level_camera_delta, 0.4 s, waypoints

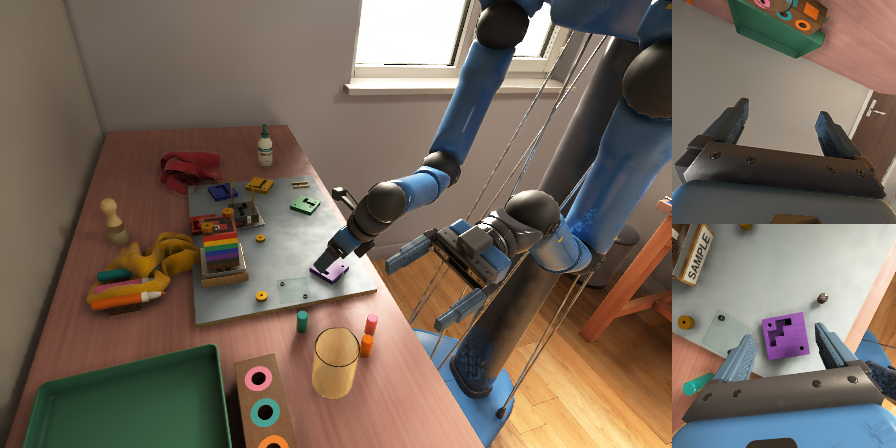R 46 564 651, -38 88 28, 60 0 80, 83. L 146 360 355, -81 31 -49, 55 13 -83, 94. Base. Camera 626, 6 59 81, 100 -9 0

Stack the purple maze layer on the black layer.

R500530501501499500500 L500500500 B500500500
